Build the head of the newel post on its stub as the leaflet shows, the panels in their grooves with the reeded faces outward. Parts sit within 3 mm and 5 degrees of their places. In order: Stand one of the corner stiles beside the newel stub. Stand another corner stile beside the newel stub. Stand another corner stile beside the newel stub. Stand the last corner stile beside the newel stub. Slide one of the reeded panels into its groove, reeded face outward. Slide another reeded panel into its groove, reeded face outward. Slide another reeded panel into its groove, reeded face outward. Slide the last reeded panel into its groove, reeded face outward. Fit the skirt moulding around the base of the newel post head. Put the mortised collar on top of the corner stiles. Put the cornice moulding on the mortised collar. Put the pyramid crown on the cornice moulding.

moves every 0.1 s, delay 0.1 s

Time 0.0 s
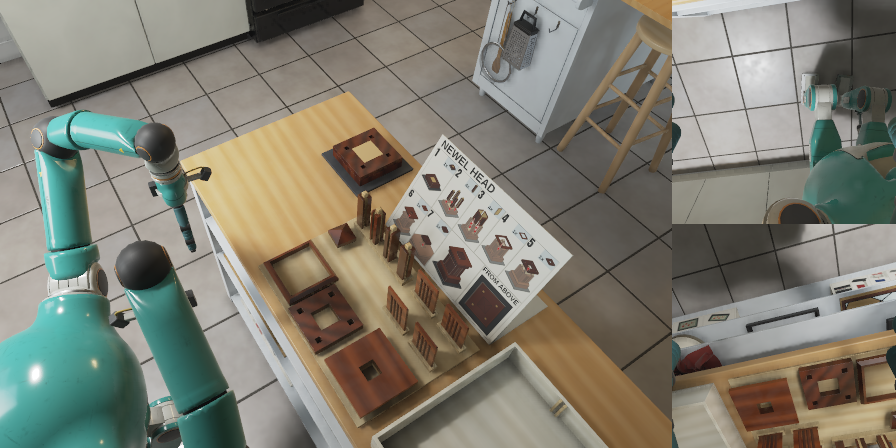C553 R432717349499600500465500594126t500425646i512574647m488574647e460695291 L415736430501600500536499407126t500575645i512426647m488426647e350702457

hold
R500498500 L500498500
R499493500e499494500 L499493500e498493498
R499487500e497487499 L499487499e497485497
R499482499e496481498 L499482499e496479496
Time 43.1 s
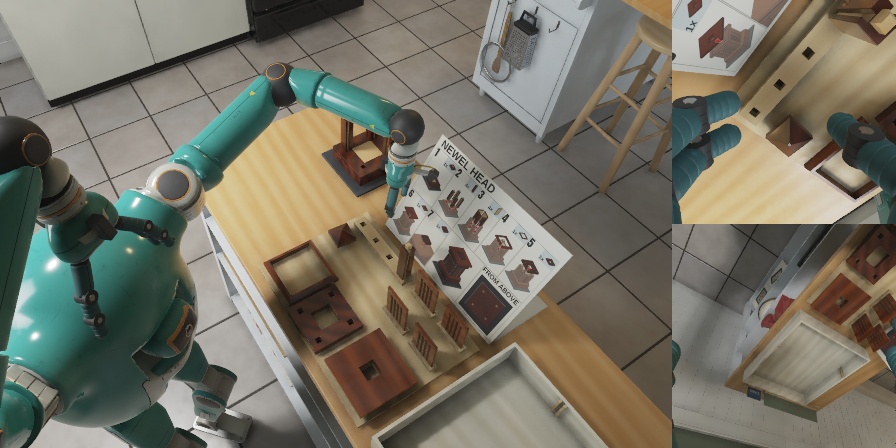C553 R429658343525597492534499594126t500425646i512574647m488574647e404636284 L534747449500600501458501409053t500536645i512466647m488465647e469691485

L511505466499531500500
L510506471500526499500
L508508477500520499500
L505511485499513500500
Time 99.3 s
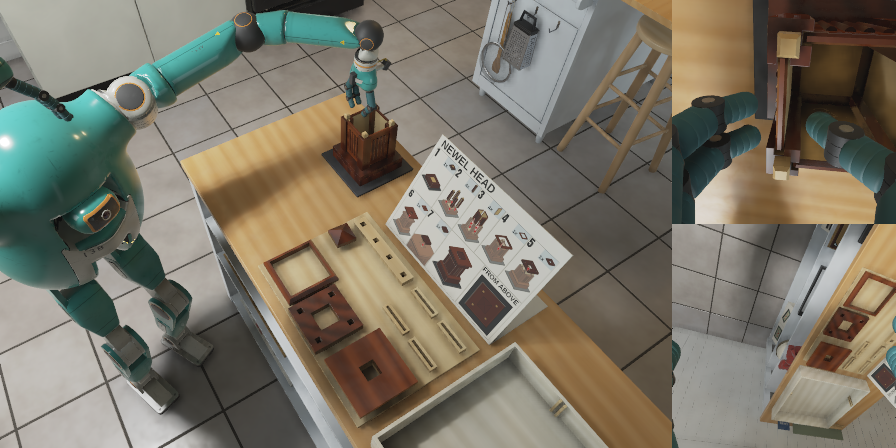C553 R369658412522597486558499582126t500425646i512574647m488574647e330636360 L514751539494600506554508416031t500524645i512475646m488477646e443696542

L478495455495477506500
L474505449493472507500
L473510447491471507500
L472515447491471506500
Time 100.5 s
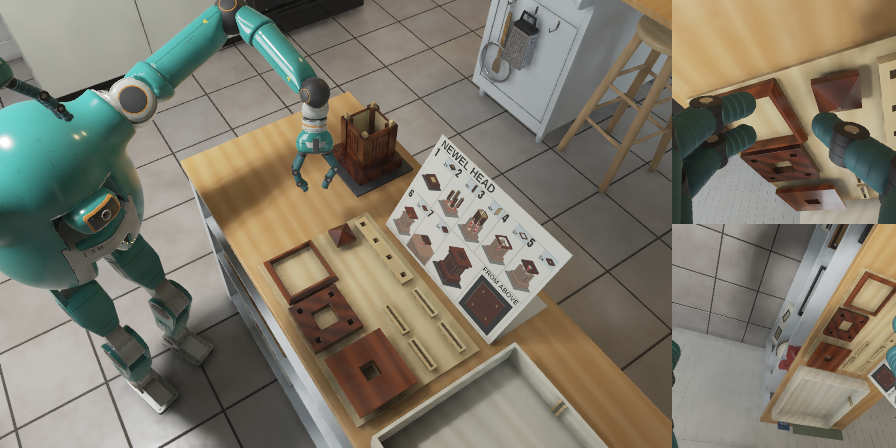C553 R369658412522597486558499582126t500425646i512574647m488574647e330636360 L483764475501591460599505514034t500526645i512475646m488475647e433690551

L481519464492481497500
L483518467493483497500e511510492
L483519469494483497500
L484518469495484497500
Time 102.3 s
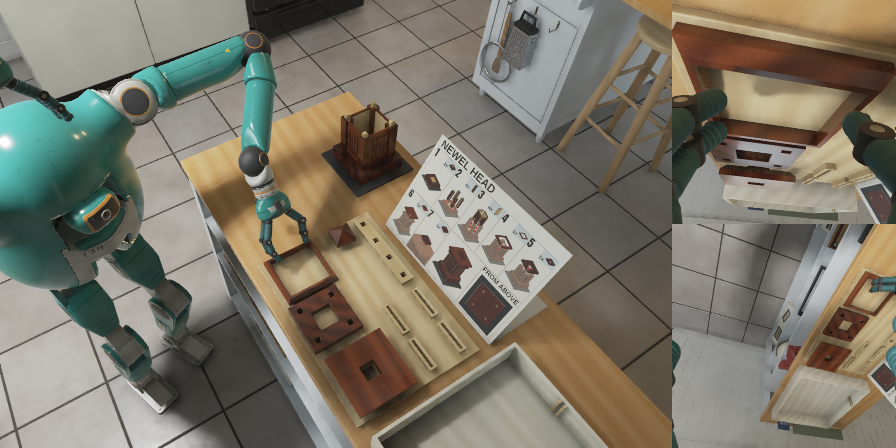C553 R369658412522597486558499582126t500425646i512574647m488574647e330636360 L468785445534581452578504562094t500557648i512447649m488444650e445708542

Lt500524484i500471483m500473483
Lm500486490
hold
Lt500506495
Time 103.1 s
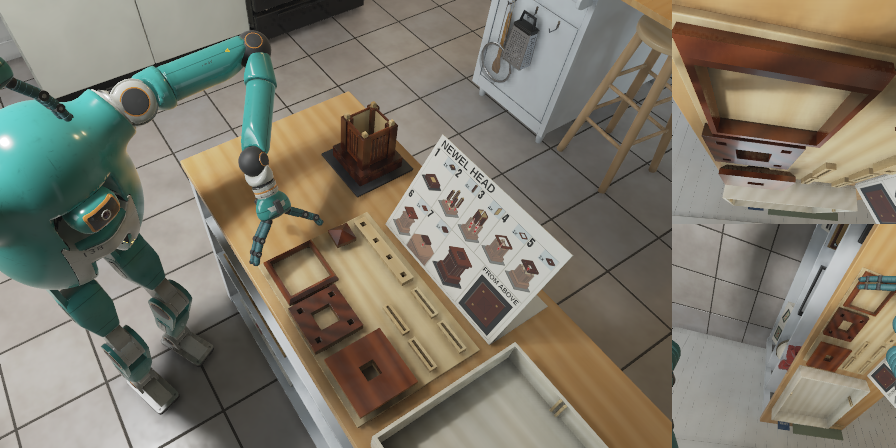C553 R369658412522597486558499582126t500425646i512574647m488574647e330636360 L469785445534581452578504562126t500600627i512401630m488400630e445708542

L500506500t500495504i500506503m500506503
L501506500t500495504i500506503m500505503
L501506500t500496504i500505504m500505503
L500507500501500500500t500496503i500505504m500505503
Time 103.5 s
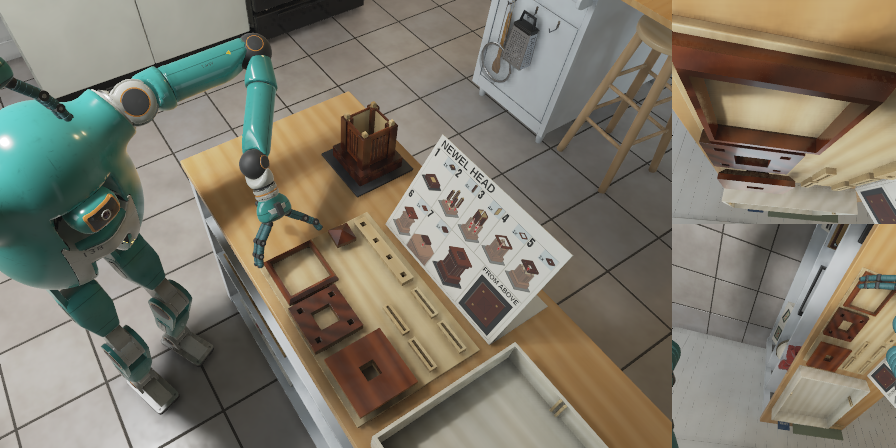C553 R369658412522597486558499582126t500425646i512574647m488574647e330636360 L469787445534581452578504562126t500594632i512408635m488407634e445710541

L499508499t500496503m500504503
L500508499t500495504i500506504m500506504
L500506500i500506504
L500505500t500496503m500505504
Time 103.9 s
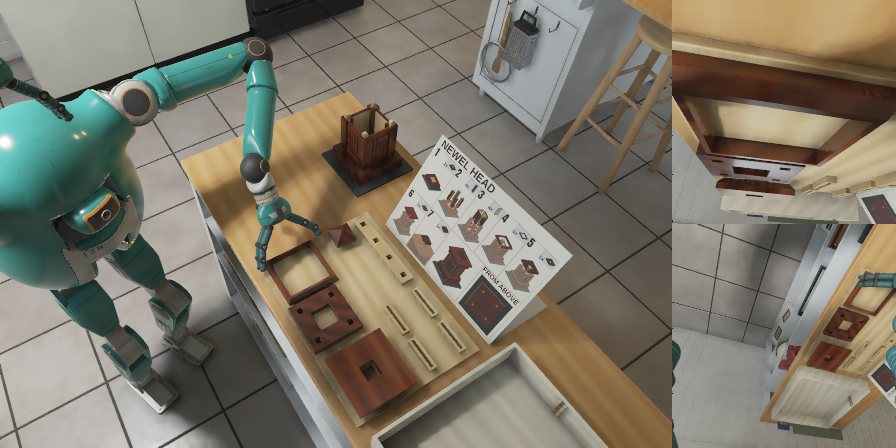C553 R369658412522597486558499582126t500425646i512574647m488574647e330636360 L469791444534581453578503562126t500590636i512414639m488412638e445712541

L500505500t500495503i500505503m500504503
L500506500t500495503i500505503m500505503
L500505500t500496503m500506504
L500503500t500497502i500504502m500505503
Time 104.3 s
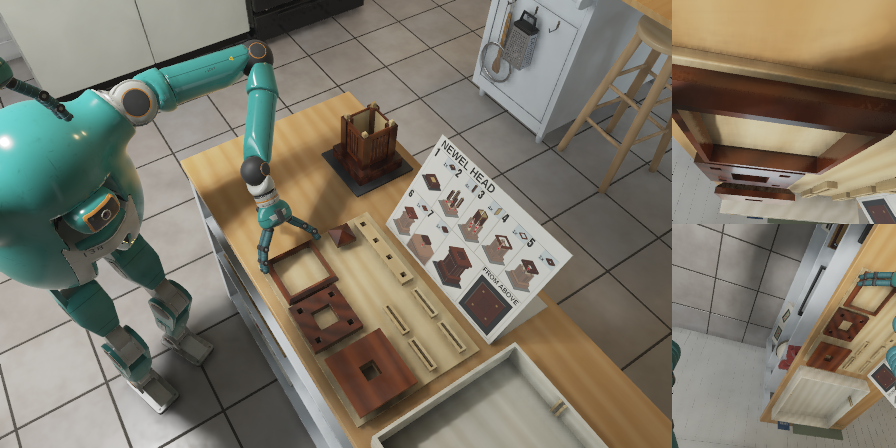C553 R369658412522597486558499582126t500425646i512574647m488574647e330636360 L469793444534581452578503562126t500584640i512420643m488417642e446714540

L500502500t500497503i500504503m500505503
L501502500t500496503i500499500m500506503
Lt500495503
Lt500494503m500505502
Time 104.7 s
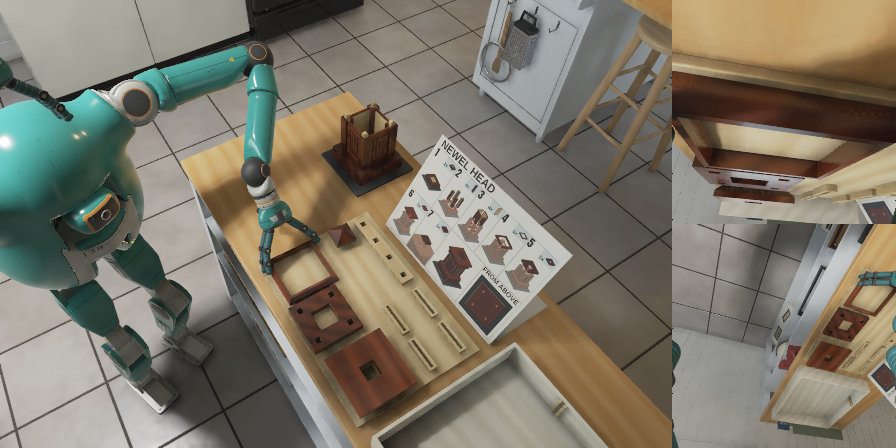C553 R369658412522597486558499582126t500425646i512574647m488574647e330636360 L469794444534581452578503562126t500581643i512421644m488424645e446715540

Lt500499500m500504501
Lt500492503i500509504m500506503
Lt500481506i500518506m500515505
Lt500470507i500525507m500523506
Lt500471507
L500501500t500470507i500525507m500524506
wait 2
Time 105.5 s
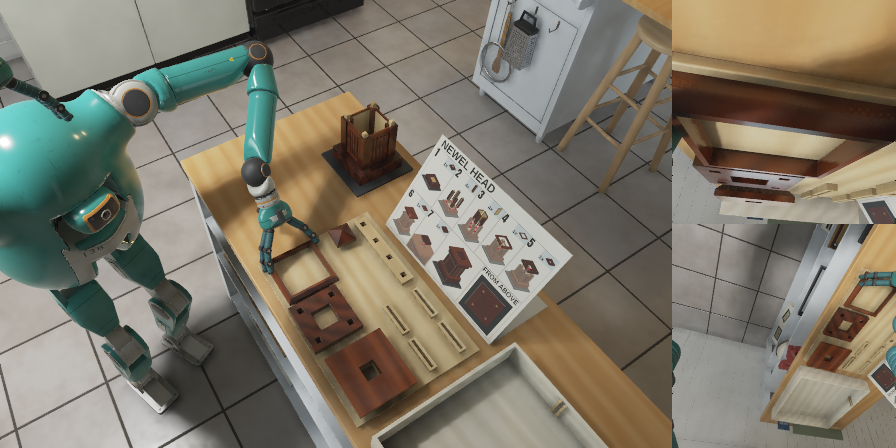C553 R369658412522597486558499582126t500425646i512574647m488574647e330636360 L469794445534581452579503562126t500577644i512423645m488427647e446715540

hold
Lm500488495
Lm500482491
Lt500471507m500482490
Lt500474506i500530508m500483489
Lt500475506i500531509m500484488
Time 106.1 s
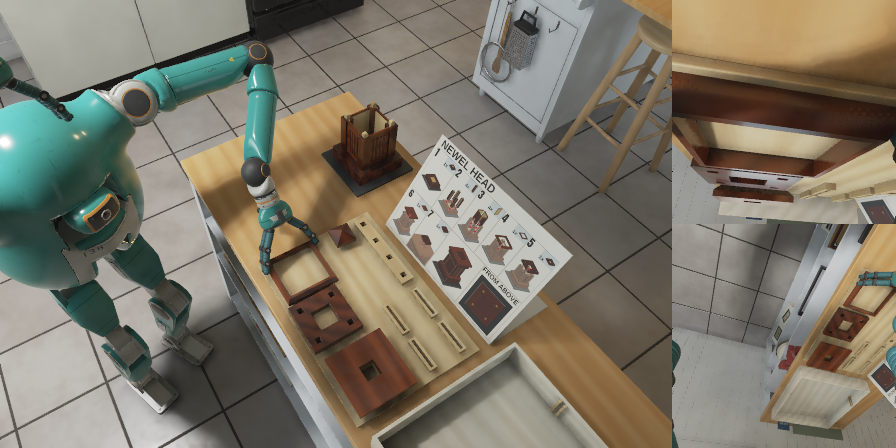C553 R369658412522597486558499582126t500425646i512574647m488574647e330636360 L469794445535581453578503562126t500574645i512420644m488413640e446715540

hold
hold
Lm500498498
hold
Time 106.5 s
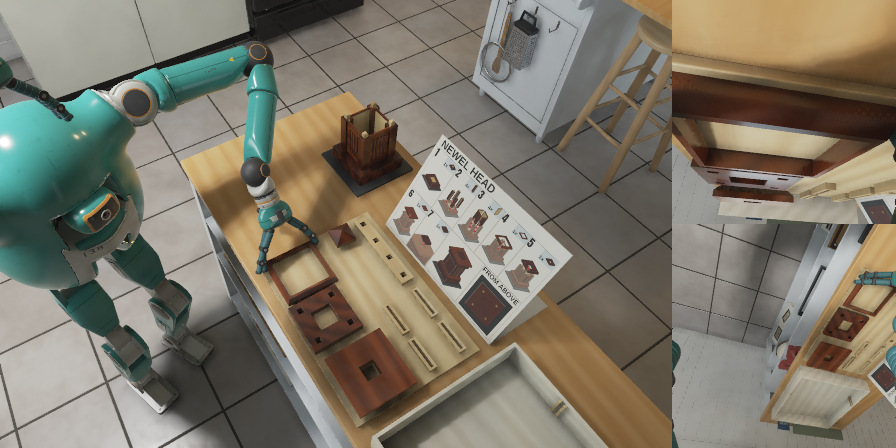C553 R369658412522597486558499582126t500425646i512574647m488574647e330636360 L469794445535581453578502562126t500573646i512420644m488397629e446715540

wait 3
L499499499
L499496499
L500492499
L500489500
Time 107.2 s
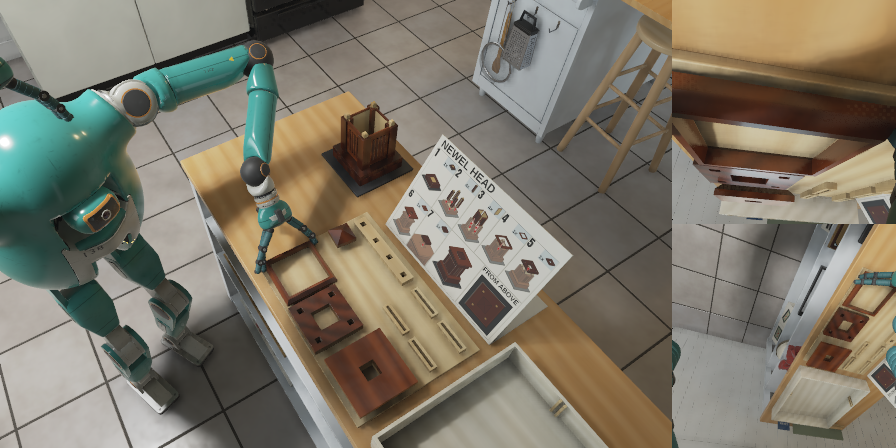C553 R369658412522597486558499582126t500425646i512574647m488574647e330636360 L469793444534581453578503562126t500572646i512419643m488397629e446715540

L500487501
L500486500
L499488500t500485503i501520505
L499492500t500494501i500510502
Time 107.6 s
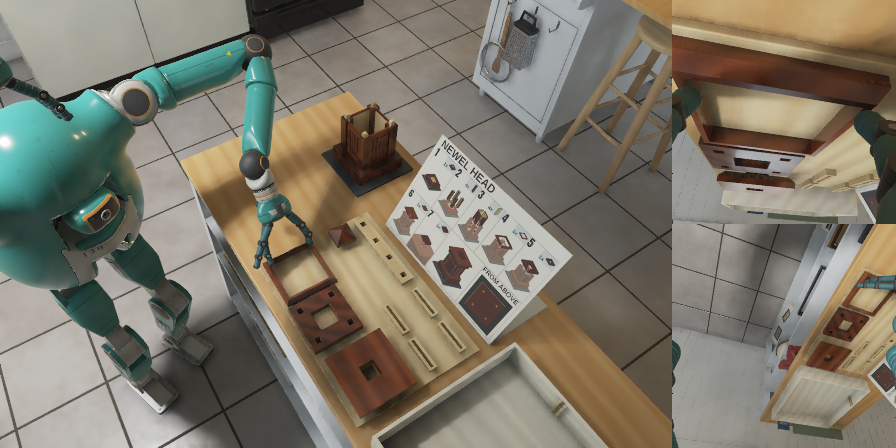C553 R369658412522597486558499582126t500425646i512574647m488574647e330636360 L469787445534581453578503562114t500552651i512445652m488397629e445711541

L500495500
Lm500499500
hold
hold
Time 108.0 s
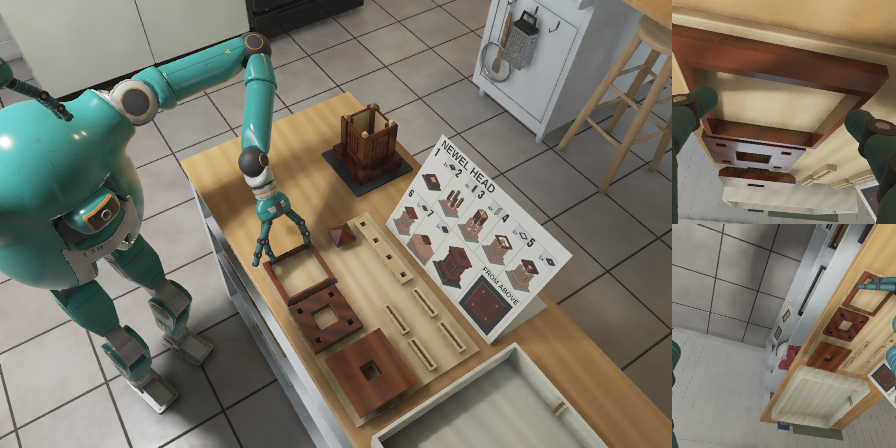C553 R369658412522597486558499582126t500425646i512574647m488574647e330636360 L468785445534581452578503562108t500549652i512450653m488396628e445709542

Lt500511500i500490499
Lt500520496i500480495m500501500
Lt500525492i500475492
Lt500527488i500469486
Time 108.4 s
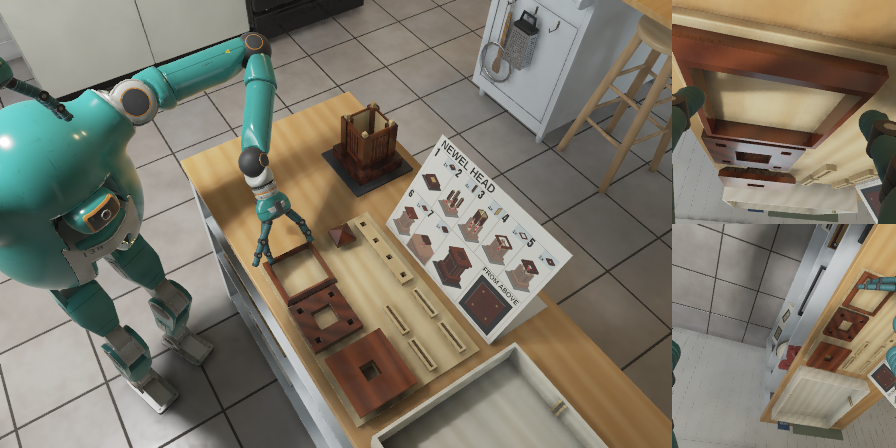C553 R369658412522597486558499582126t500425646i512574647m488574647e330636360 L469785445534581452578503562126t500562650i512438651m488397629e445709542

Lt500530482i500472486
Lt500527482i500477487
Lt500518486i500482488
Lt500510492
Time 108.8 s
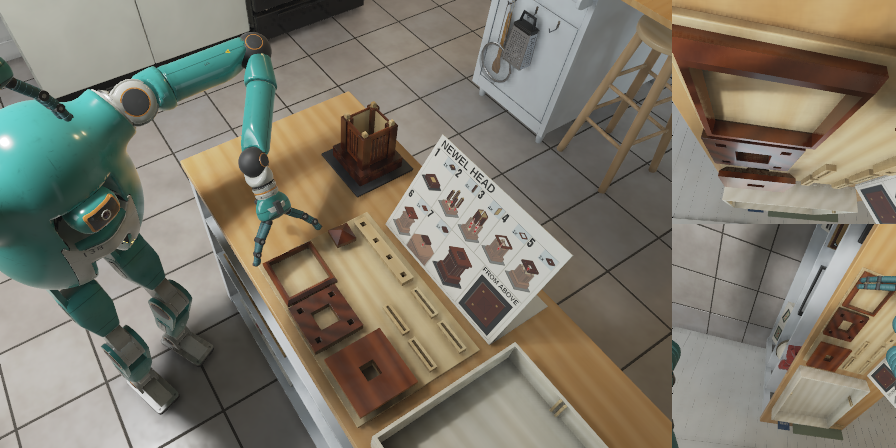C553 R369658412522597486558499582126t500425646i512574647m488574647e330636360 L469785445534581452578503562126t500596631i512407635m488398628e445709542

Lt500504496
Lt500496503i500503501m500505503
L501503499499500499500t500488510i500512508m500513509
L501505498499500498500t500488510i500513508m500513509
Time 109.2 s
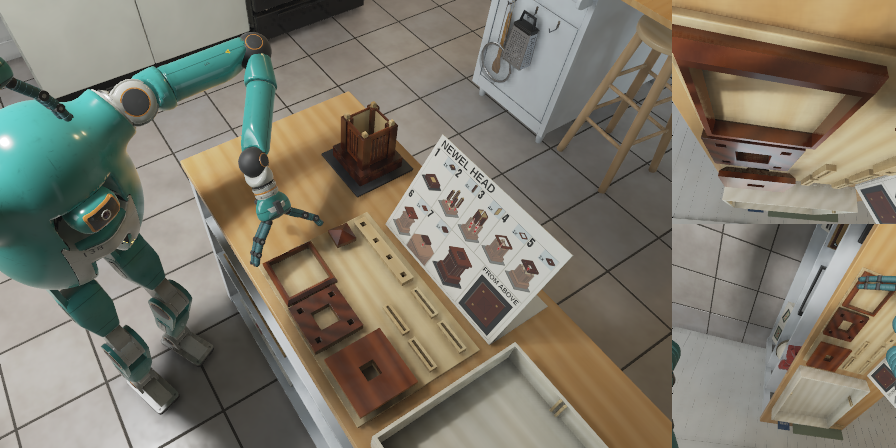C553 R369658412522597486558499582126t500425646i512574647m488574647e330636360 L469785445534581452578503562126t500599628i512401631m488401631e445709542

L500507497498501498500t500488510i500512508m500512508e502503497
L500508497498501498500t500487509i500509506m500509506e501505499
L500509497498500498500t500487508i500513508m500512507
L500509498t500496502i500503502m500505503
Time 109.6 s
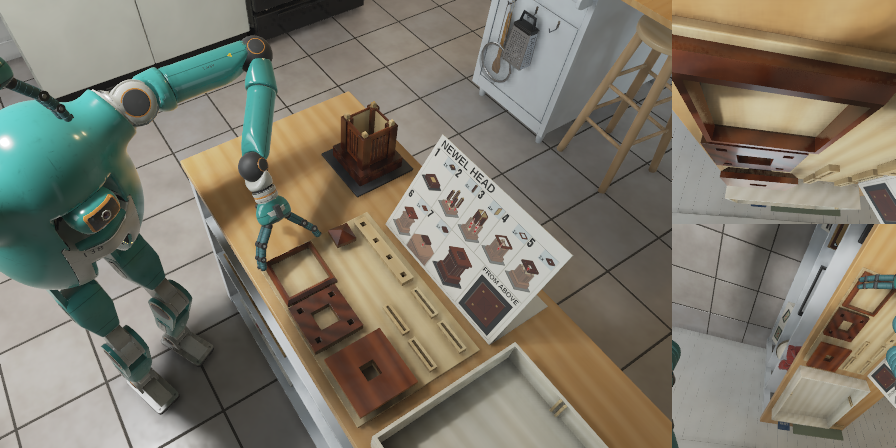C553 R369658412522597486558499582126t500425646i512574647m488574647e330636360 L469788443536579450579502561126t500584641i512415640m488414640e445712541

L500510499t500490504i500509504m500510505
L500508499499501499500t500498501i500505503m500505503e499510501
L500506500t500499501i500504503m500505503e497512503
L500505500500500500500t500501500i500498499m500503502e498510502
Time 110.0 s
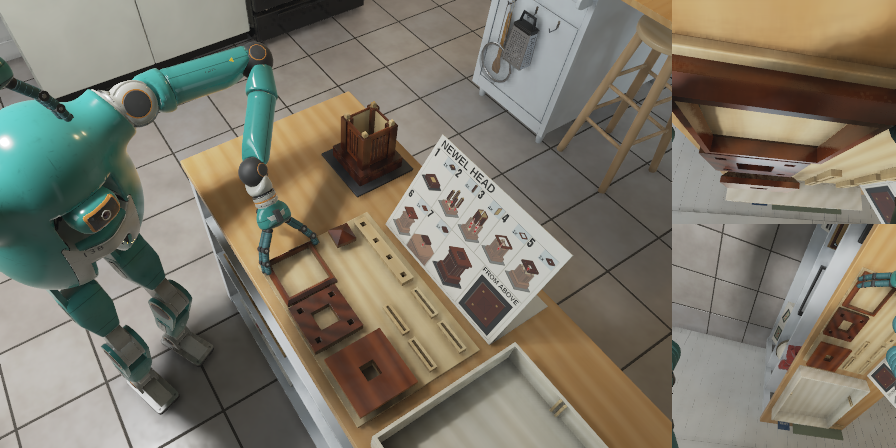C553 R369658412522597486558499582126t500425646i512574647m488574647e330636360 L469792443537577449579502561126t500576644i512423645m488423645e445716541

L501503500i500504501e499506501
L501503500t500497501i500506502m500504501e499506501
Lt500493502i500510504m500506502
Lt500492503m500506502
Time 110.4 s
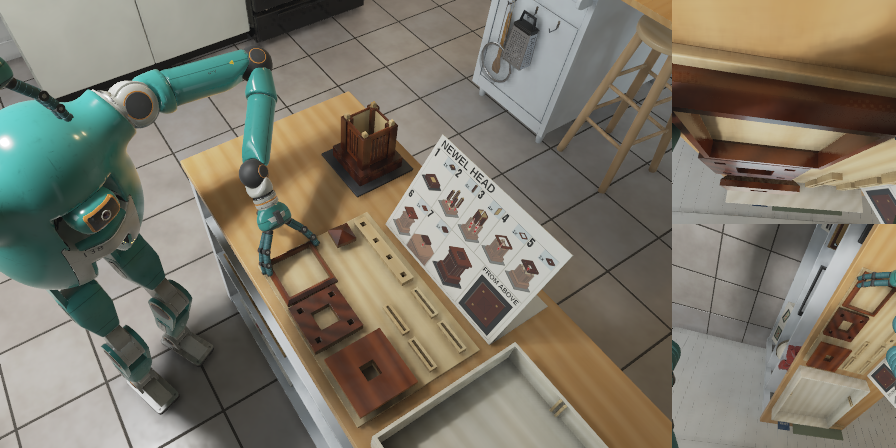C553 R369658412522597486558499582126t500425646i512574647m488574647e330636360 L469793443537578449579502561126t500577644i512422644m488426646e444719542

Lt500491504i500511505m500507503
Lt500489505i500513505m500509503
Lt500490504i500512505m500507503
Lt500493503i500510504m500505502
Lt500495502i500508503m500503501
L500502501t500496502m500502501
L498502503t500497501i500507503m500502500
L495502506t500497501m500501500e496501505
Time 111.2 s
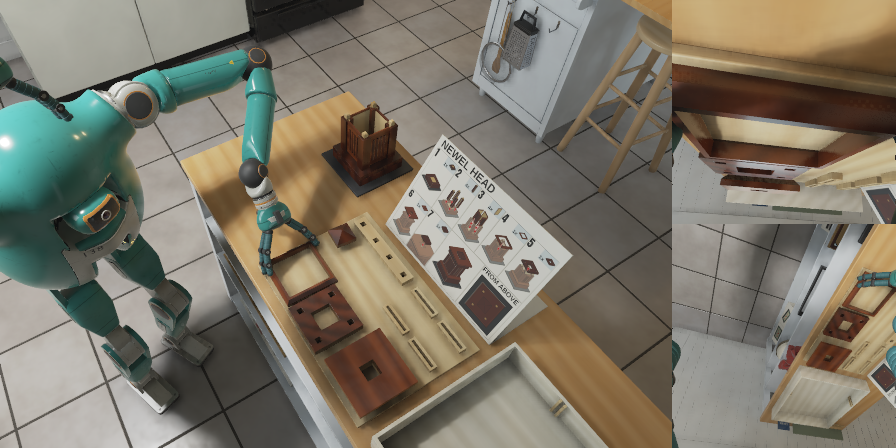C553 R369658412522597486558499582126t500425646i512574647m488574647e330636360 L469793443537577449579502561126t500577645i512422645m488427647e444719542

L492501509t500497501i500506502e493503509
L490501511t500497501i500505502e491504512
L489501511e491502511
L490501510e492500510
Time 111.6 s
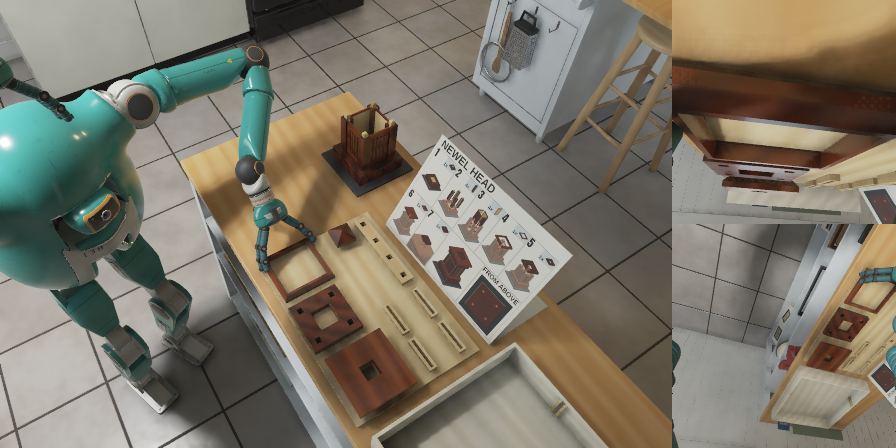C553 R369658412522597486558499582126t500425646i512574647m488574647e330636360 L466793446537578449579502561126t500578644i512423645m488427647e442720545

L493501508e494499507
L495501505i500504501e496500505
hold
hold
